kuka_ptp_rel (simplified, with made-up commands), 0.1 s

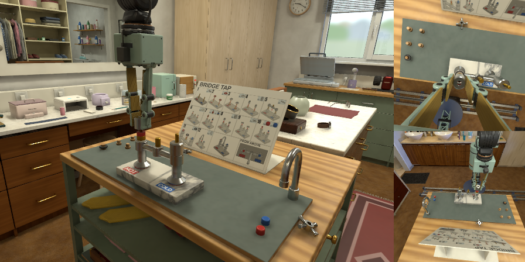R joints 6 40 101 0 39 -6, 806 -85 1051, 0 0 -100, 0 -100 0, 35. Torso joints 233. Camera 323 -681 1257, 75 59 -30, 63 -78 4

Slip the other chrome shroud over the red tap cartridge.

PTP_REL {A1 0.00, A2 0.21, A3 0.17, A4 0.00, A5 -0.40, A6 0.00}
GRIP(24.8)
